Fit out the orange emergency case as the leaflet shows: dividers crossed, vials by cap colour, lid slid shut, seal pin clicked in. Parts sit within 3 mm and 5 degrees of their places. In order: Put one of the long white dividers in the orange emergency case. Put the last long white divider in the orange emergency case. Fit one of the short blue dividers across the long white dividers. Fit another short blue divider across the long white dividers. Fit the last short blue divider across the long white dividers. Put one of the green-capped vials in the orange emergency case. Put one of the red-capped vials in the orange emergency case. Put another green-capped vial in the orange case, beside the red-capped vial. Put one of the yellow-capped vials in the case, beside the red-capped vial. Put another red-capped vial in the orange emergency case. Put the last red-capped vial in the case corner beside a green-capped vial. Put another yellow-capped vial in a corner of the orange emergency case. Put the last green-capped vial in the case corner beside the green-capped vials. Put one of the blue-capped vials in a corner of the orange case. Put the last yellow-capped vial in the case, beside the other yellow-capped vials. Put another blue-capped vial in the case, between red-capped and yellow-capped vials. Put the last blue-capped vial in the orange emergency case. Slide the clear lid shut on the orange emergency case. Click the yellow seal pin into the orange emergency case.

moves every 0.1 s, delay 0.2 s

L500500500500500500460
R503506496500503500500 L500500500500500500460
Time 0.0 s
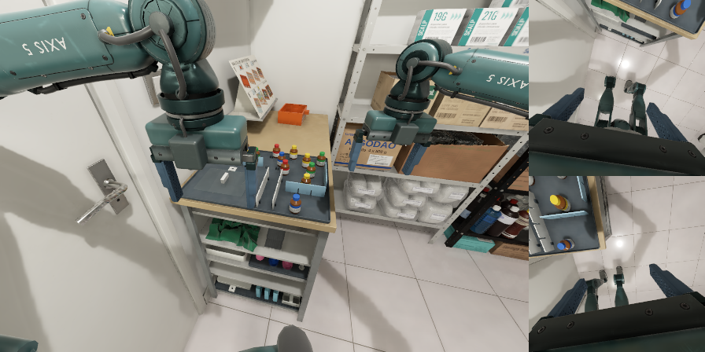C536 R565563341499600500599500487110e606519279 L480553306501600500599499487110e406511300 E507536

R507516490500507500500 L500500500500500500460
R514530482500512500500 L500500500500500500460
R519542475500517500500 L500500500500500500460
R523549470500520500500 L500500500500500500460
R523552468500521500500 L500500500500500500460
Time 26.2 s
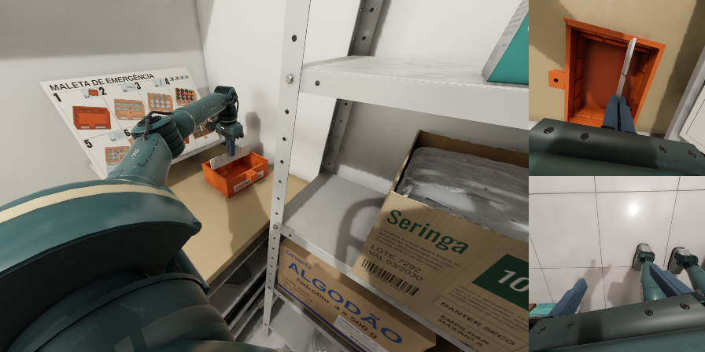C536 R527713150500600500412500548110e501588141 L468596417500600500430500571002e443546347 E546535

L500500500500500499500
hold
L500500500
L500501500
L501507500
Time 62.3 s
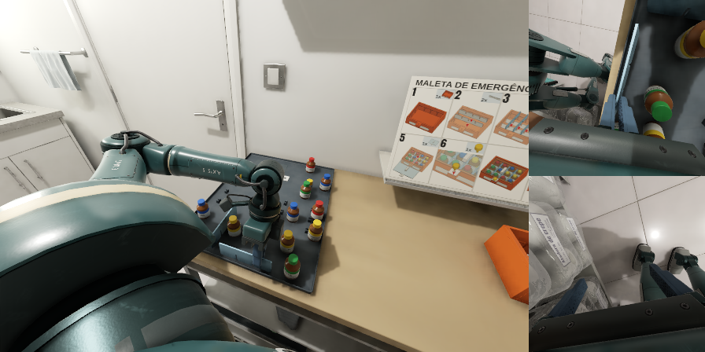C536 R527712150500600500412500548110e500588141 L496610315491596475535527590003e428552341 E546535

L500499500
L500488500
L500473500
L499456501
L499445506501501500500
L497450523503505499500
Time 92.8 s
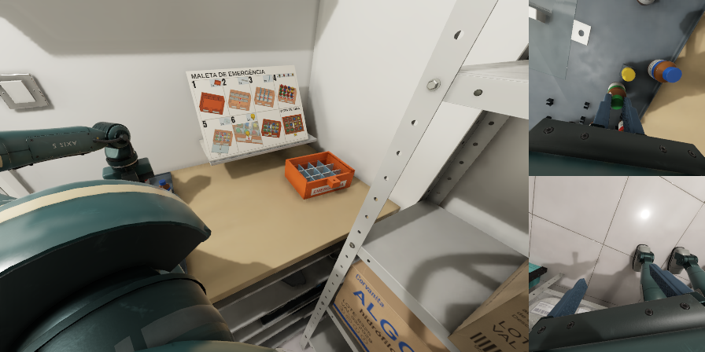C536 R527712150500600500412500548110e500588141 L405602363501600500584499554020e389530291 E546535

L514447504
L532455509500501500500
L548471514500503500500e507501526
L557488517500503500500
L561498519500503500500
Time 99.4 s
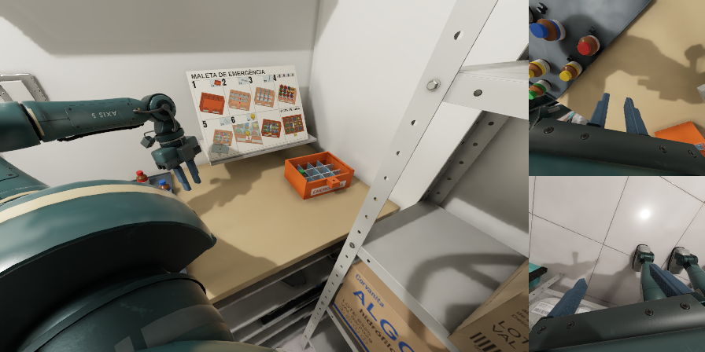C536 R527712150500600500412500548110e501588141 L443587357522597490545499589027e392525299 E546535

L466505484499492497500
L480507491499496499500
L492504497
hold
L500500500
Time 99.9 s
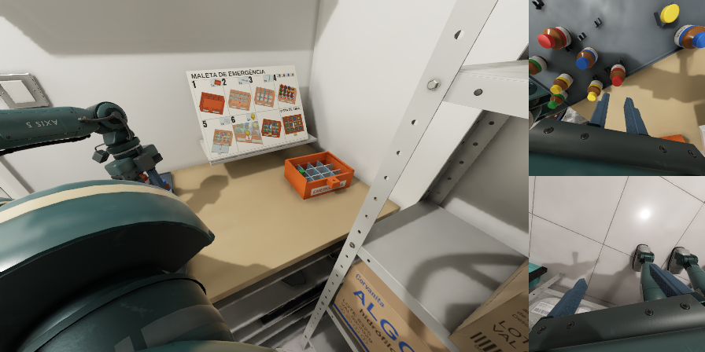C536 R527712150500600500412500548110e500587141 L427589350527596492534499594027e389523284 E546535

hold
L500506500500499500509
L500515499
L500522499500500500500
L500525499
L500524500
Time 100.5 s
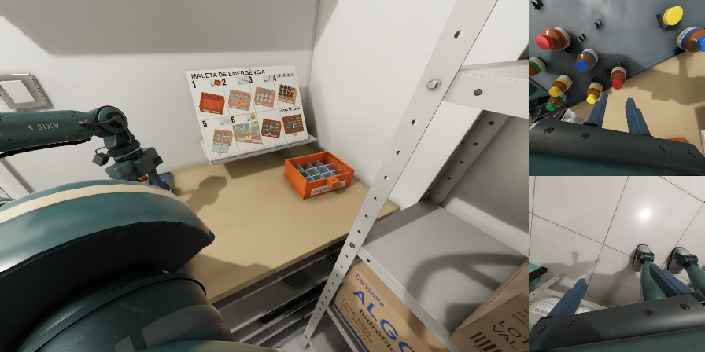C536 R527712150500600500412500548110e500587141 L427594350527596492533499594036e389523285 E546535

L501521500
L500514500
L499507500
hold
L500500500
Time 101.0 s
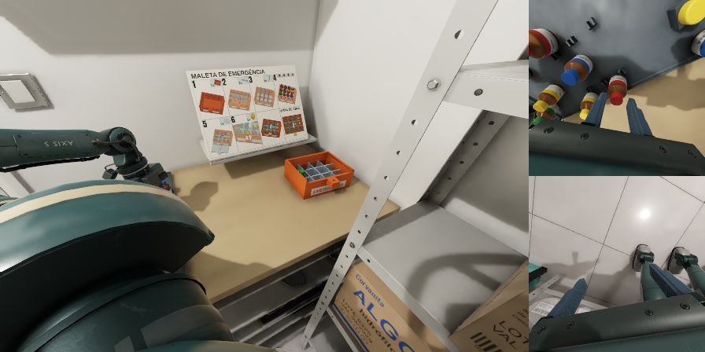C536 R527712150500600500412500548110e500587141 L427603350527596492534499594036e389525288 E546535

hold
L500500500500500500464
L500500500
hold
hold
hold
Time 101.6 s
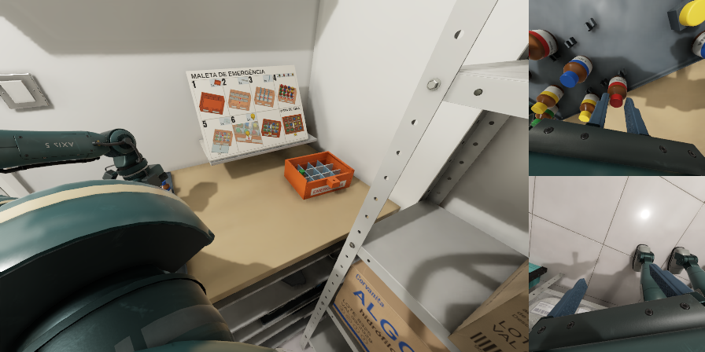C536 R527712150500600500412500548110e500587141 L427603350527596492534499594021e389525288 E546535

hold
L500492500
L500479500
L502462500e499495490
L505447501500499500500e500493491
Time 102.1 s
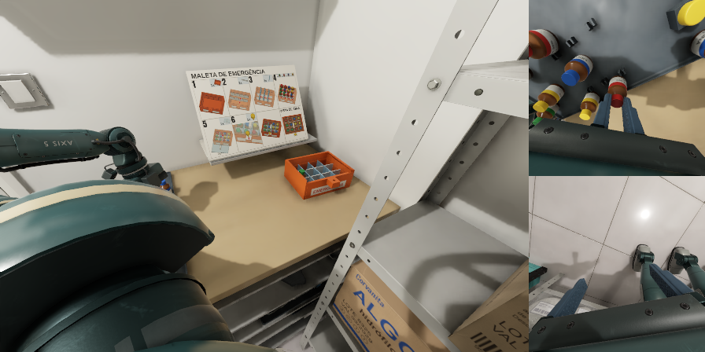C536 R527712150500600500412500548110e500587141 L427598350527596492534499594020e389524287 E546535

L517447506500498500500
L535459513500495500500
L552476519499493500500
L560490522499491500500
L563498523500490499500
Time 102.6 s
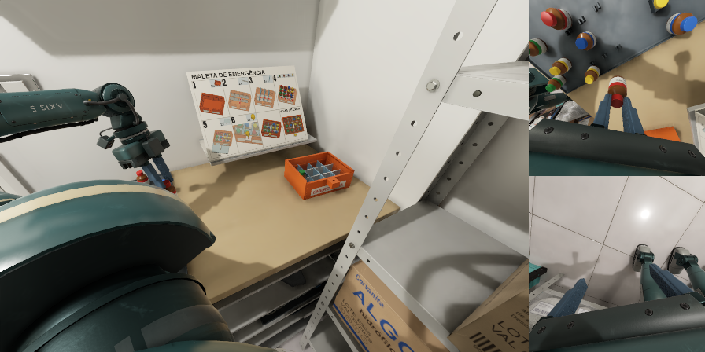C536 R527713150500600500412500548110e501588141 L441578354527596493527499596020e391521292 E546535

L563501523501490499500
L563501523501490500500
L564501523501491500500
L564500524501491499500
L563500524501490499500
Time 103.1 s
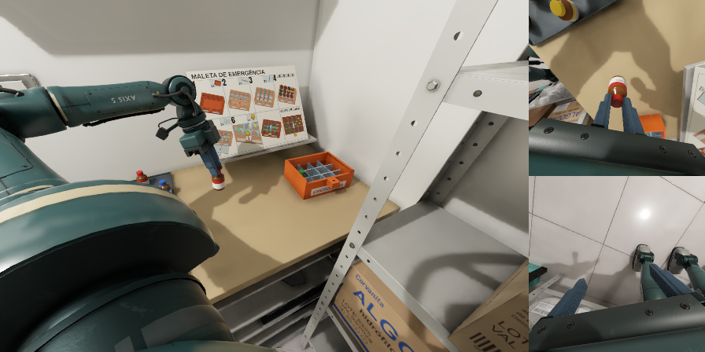C536 R527712150500600500412500548110e501588141 L474577366527596498511499599020e402528318 E546535

L563500524501490499500
L563500524501490500500e561548543
L564500523501490500500e567535535
L564499523501490500500e567522527
L563500523501490500500
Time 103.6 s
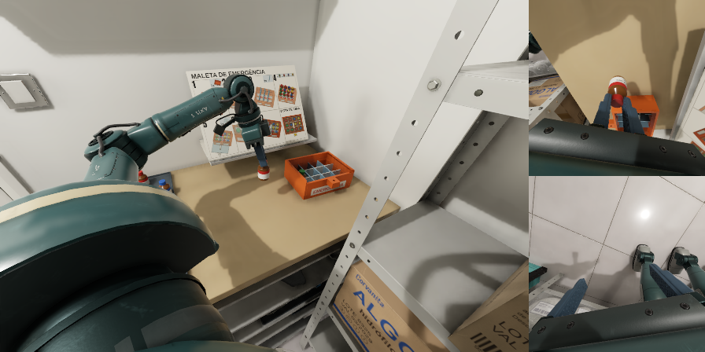C536 R527712150500600500412500548110e500588141 L507577378528596503493499600020e431553342 E546535

L563500524501491500500
L563500523502491500500
L563500523502491499500
L561500523502491499500
L557502523501491500500
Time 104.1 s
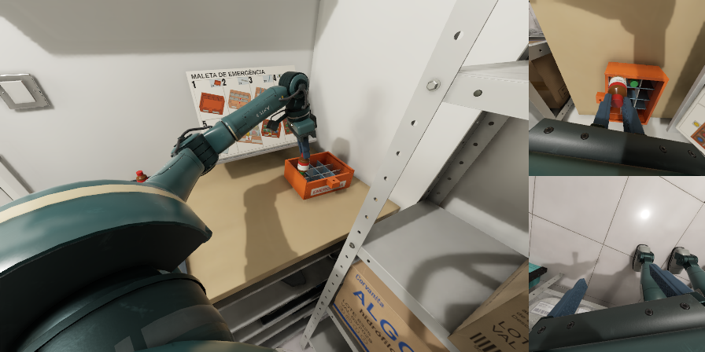C536 R527712150500600500412500548110e501588141 L540578389527596507476500597020e467555348 E546535

L548506520501492500500
L533513514502495500500
L518515509502497499500
L506510506
hold
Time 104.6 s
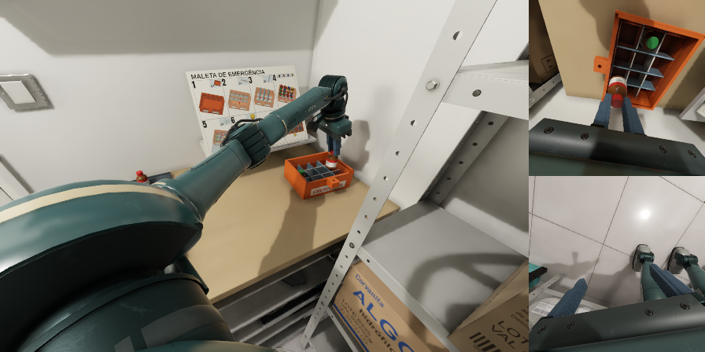C536 R527712150500600500412500548110e500588141 L562583397526596511464499593020e492549344 E546535

L499500501
hold
L500503500
L499512500
L498523500
L498530500
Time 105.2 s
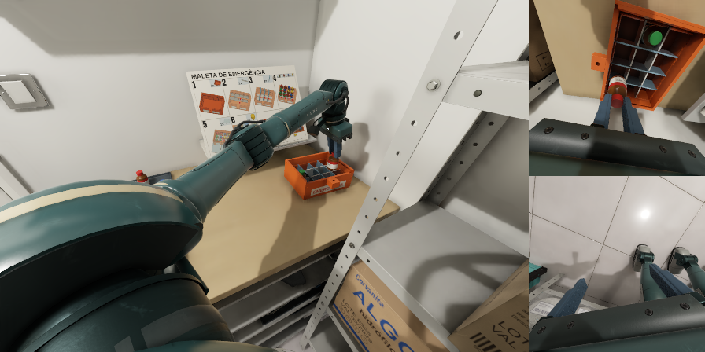C536 R527712150500600500412500548110e501588141 L562585397527596511465499593020e492550344 E546535

L499531500
L500529500
L500525500
L500520500
L500514500
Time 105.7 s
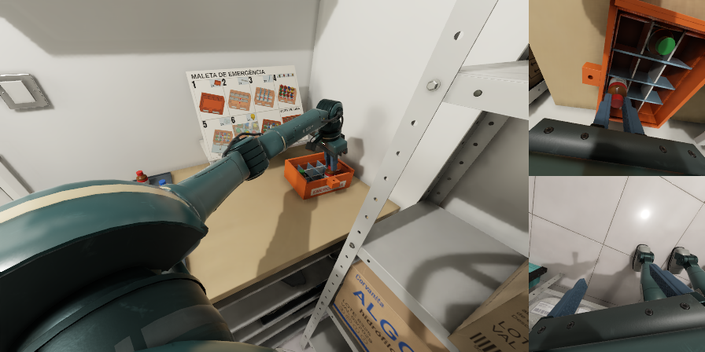C536 R527712150500600500412500548110e500588141 L561599397527596511464499593020e490558343 E546535

L500507500
hold
hold
L500501500500500500510
L500501500500500500507
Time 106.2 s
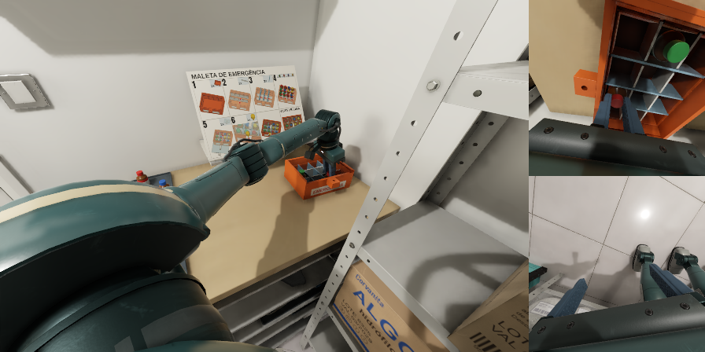C536 R527712150500600500412500548110e501588141 L561604397527596511464499593020e490559343 E546535

hold
hold
L500494500
L499482499
L496469493500503500500
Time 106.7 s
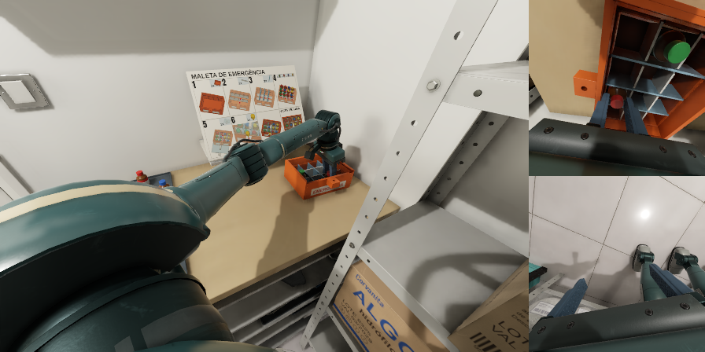C536 R527712150500600500412500548110e501588141 L561604397527596511464499593027e489559343 E546535

L487461479500511501500
L477464465499519501500
L468480452499525500500e453512508
L464494445499529500500e449518503
L462500442499530501500
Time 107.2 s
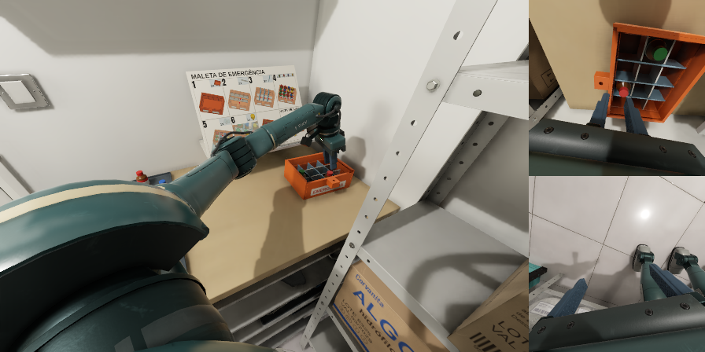C536 R527712150500600500412500548110e500588141 L555588387528596506483498598027e475559347 E546535

L461500441499531501500
L461501440498531501500
L460501441498531501500
L460501442498531501500
L460501442499531501500
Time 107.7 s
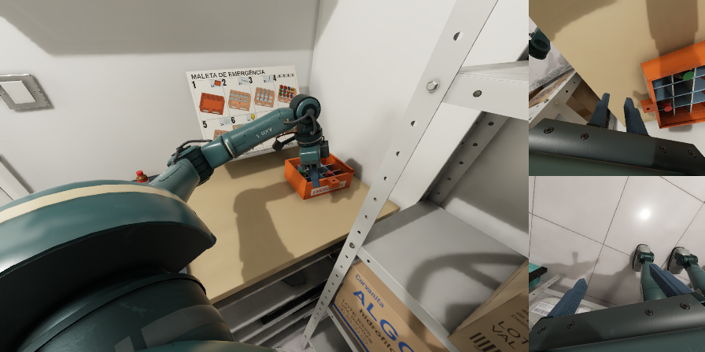C536 R527713150500600500412500548110e501588141 L533587354526596490541498591027e450563346 E546535

L461501442499531501500
L461500443498530501500
L462500445498529501500
L467500452498526500500
L475500463499520500500
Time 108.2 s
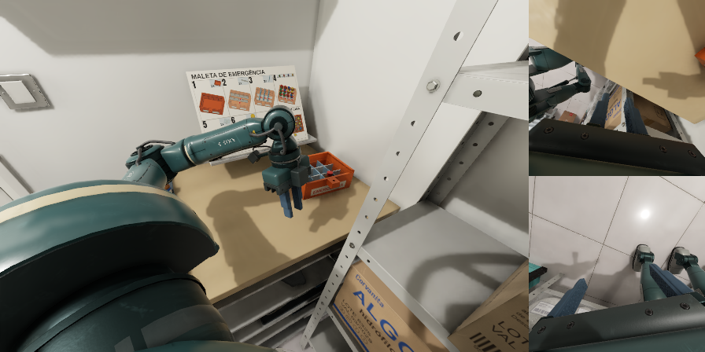C536 R527713150500600500412500548110e501588141 L514587328518596479579499562027e432559341 E546535

L483500476499513501500
L492500489
L498500497499502500500
hold
hold
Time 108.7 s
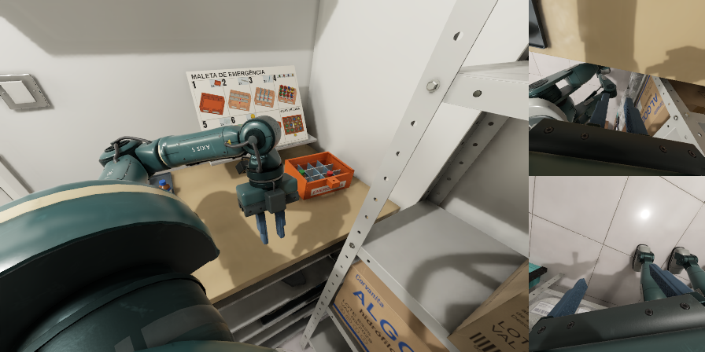C536 R527713150500600500412500548110e501588141 L504587314511596475592499540027e427556340 E546535

B500500502
B500500509
B500500521
B500500535
B500500547
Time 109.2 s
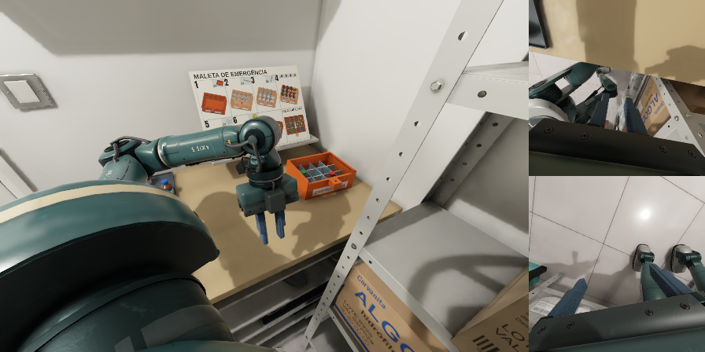C536 R527713150500600500412500548110e499588141 L504587314511596475592499539027e428556340 E546535

B500500557
B500500565
B500500571
B500500576
B500500579
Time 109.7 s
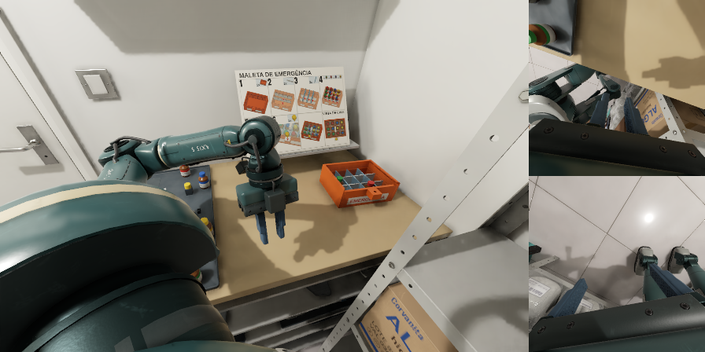C536 R527713150500600500412500548110e501588141 L504587314512596475592499539027e427556339 E546535

B500500580
B500500578
B500500573
B500500567
B500500559
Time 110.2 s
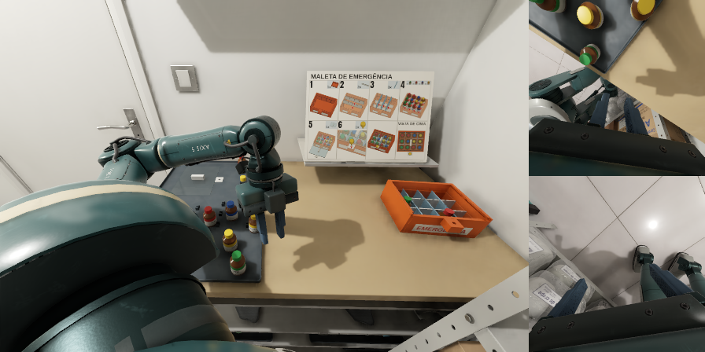C536 R527713150500600500412500548110e501588141 L504587314512596475592499539027e427556339 E546535

B500500549
B500500538
B500500526
B500500513
hold
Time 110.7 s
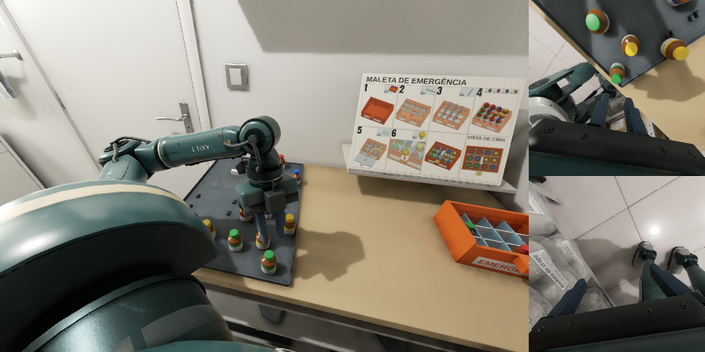C536 R527713150500600500412500548110e501588141 L504587314512596475592499539027e427556339 E546535

hold
hold
hold
L501512500500500500509
L501523500
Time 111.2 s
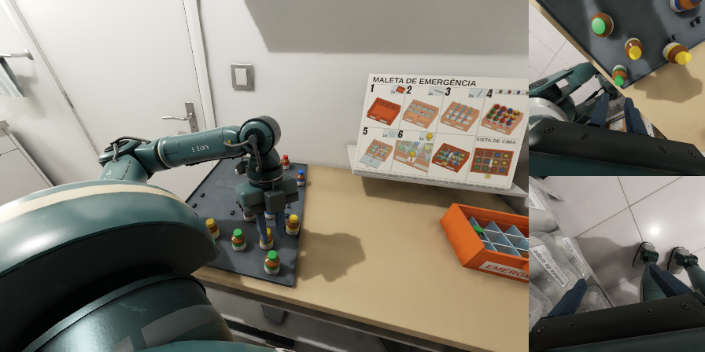C536 R527713150500600500412500548110e501588141 L505588314512596475592499539028e427556340 E546535

L501529499
L501529500
L501526500
L500520500
L500511500
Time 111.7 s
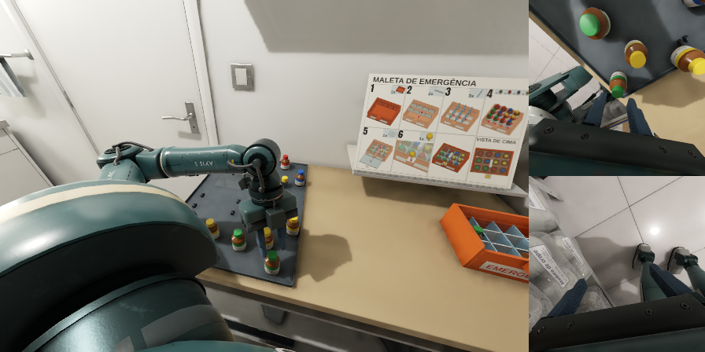C536 R527712150500600500412500548110e501588141 L505602314511596475592500539036e425558338 E546535

hold
hold
L500500500
L500500500500500499464
hold
L500500500500500500500
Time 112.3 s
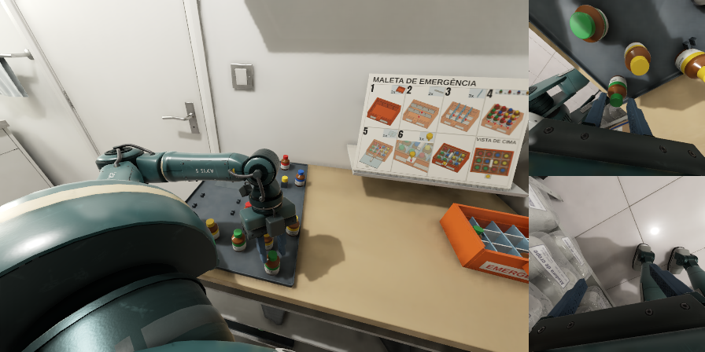C536 R527713150500600500412500548110e501588141 L505604314512596475592499540031e424559337 E546535

hold
L500498500
L500486500
L500471500
L500455500
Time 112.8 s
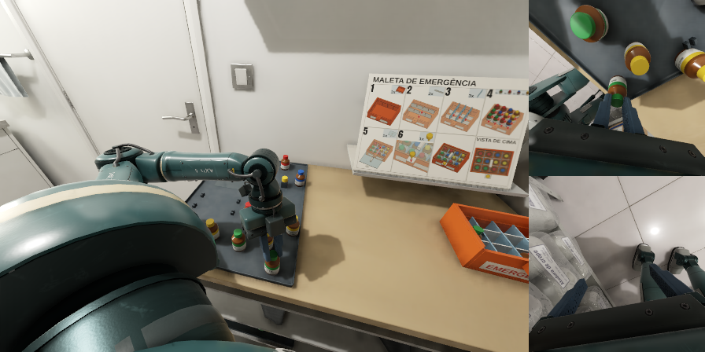C536 R527712150500600500412500548110e501588141 L505602314512596475592499540020e425558338 E546535

L500447500
L499452500
L500465499
L500482499
L500494500
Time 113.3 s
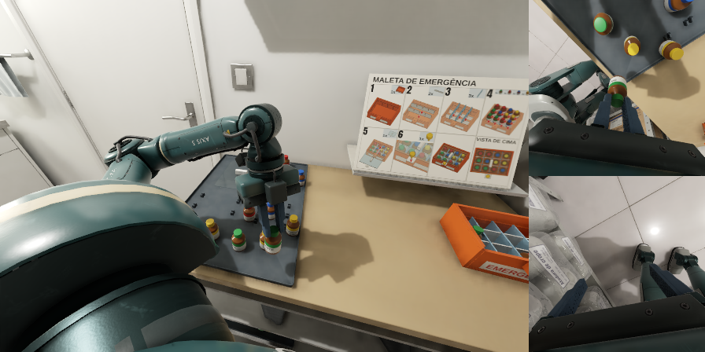C536 R527713150500600500412500548110e501588141 L505578314512596475592499539020e430556341 E546535

hold
hold
B500500499
B500500493
B500500480
B500500465
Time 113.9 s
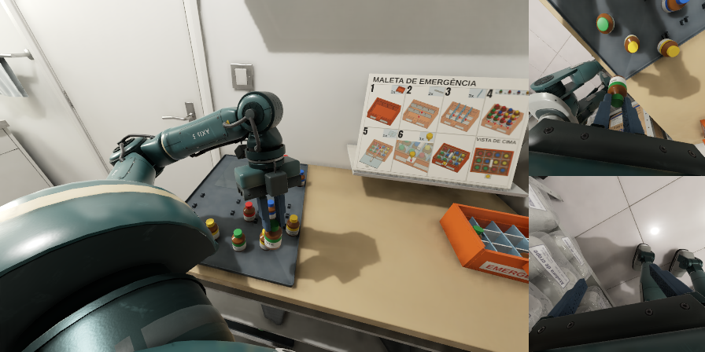C536 R527713150500600500412500548110e500588141 L505577314512596475592499539020e432556342 E546535

B500500452
B500500441
B500500433
B500500427
B500500424
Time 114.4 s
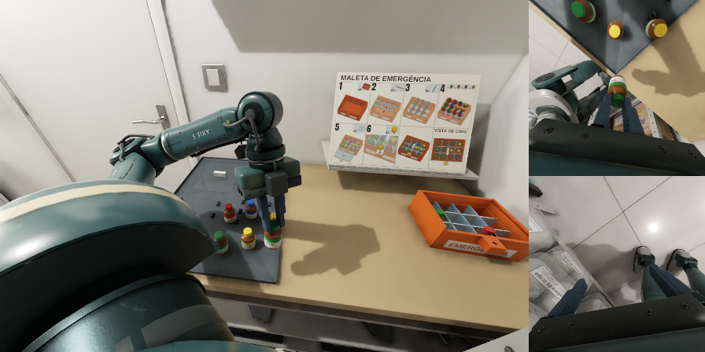C536 R527712150500600500412500548110e499588141 L505577314512596474592499539020e434556343 E546535

B500500424
B500500427
B500500433
B500500442
B500500454
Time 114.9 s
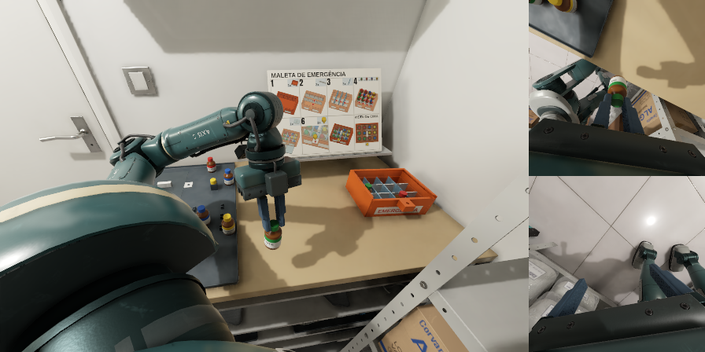C536 R527713150500600500412500548110e499588141 L505577314512596474592499539020e434556343 E546535

B500500467
B500500481
hold
hold
hold
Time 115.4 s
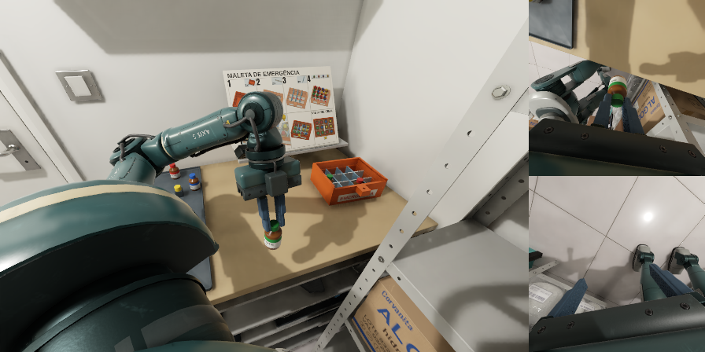C536 R527713150500600500412500548110e501588141 L505577314512596475592499539020e431556342 E546535

hold
hold
L508500508500495500500
L517500517500490500500
L529500528500484500500
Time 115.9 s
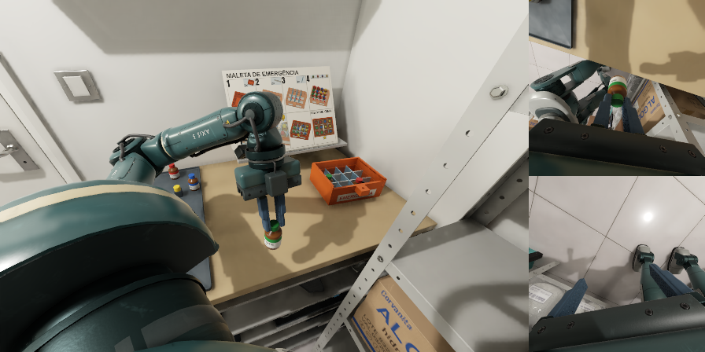C536 R527713150500600500412500548110e501588141 L506577315513596475591499542020e432556342 E546535

L537500536500480500500e526505509
L542500542500476500500e529499510
L544500545501474500500
L545500545501474499500
L545500545501474499500
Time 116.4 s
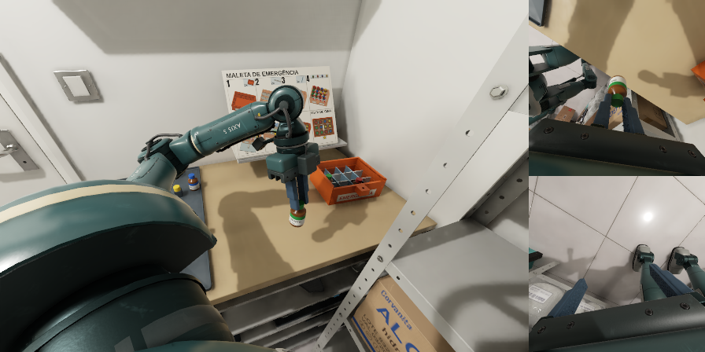C536 R527712150500600500412500548110e500587141 L525577334520596480570500572020e446558346 E546535

L544500546501474500500
L544499546501474500500
L545499546501474499500
L545500546501474499500
L544500547501473499500
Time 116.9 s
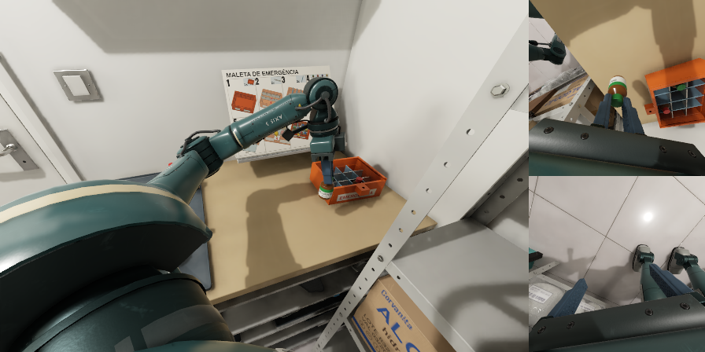C536 R527712150500600500412500548110e500587141 L548577357527596491530501595020e467557348 E546535

L543500546501474499500
L541501544502475499500
L537505539502478500500
L526511528501484500500
L515514516501491499500
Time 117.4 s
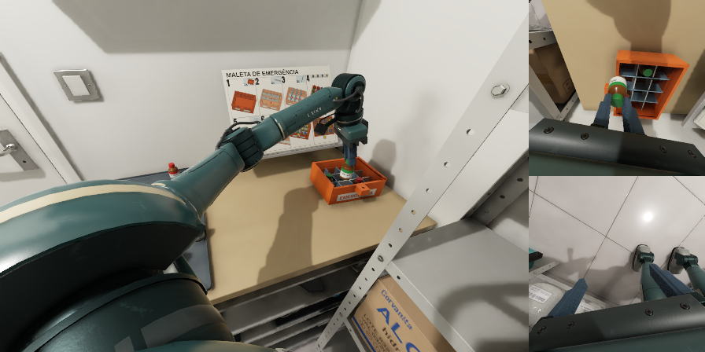C536 R527712150500600500412500548110e500587141 L571579381527596504483501599020e491549344 E546535

L506511508501496499500
hold
hold
hold
L501510499
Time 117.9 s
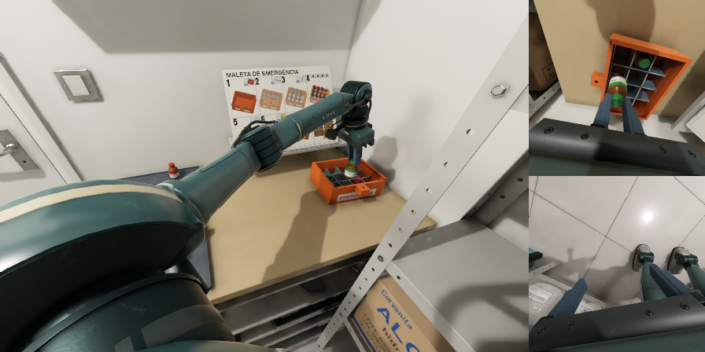C536 R527712150500600500412500548110e500587141 L573582384528596506478500597020e496549342 E546535

L501520499
L501529500
L500530500
L500530500
L500527500
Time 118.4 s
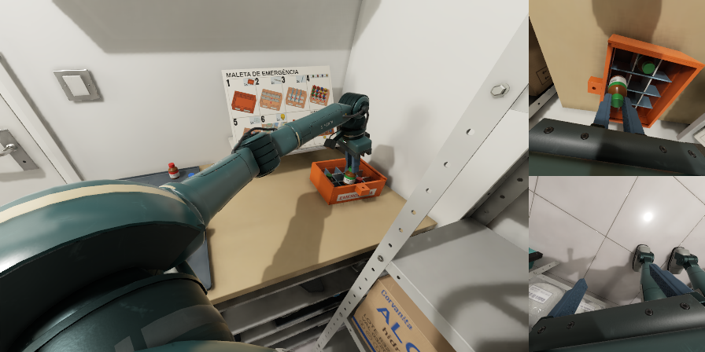C536 R527712150500600500412500548110e500587141 L574595384528596506478500597020e496554342 E546535

L500522500
L500517500
L500509500
hold
hold
